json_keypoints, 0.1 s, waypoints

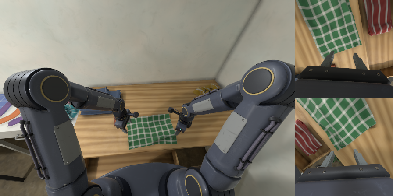R 367 -230 925, 4 8 -100, 86 -50 0, 62. L 410 81 927, -5 -13 -99, -94 35 0, 61. Base. Head -6 49. Camera 66 -8 1595, 65 -6 -76, -10 -100 0
{"right": {"points": [361.9, -239.3, 1044.6, 331.9, -209.7, 925.0, 402.3, -250.8, 925.0]}, "left": {"points": [415.4, 97.5, 1045.3, 371.7, 95.6, 926.4, 447.9, 67.2, 926.7]}, "base": [0.0, 0.0, 0.000], "head": [-0.098, 0.851]}

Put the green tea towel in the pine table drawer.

{"right": {"points": [360.8, -234.5, 1044.2, 331.5, -204.0, 924.7, 400.8, -247.0, 924.6]}, "left": {"points": [421.4, 93.5, 1045.0, 378.0, 91.1, 926.0, 454.7, 63.8, 926.4]}, "base": [0.1, 0.0, 0.001], "head": [-0.105, 0.851]}
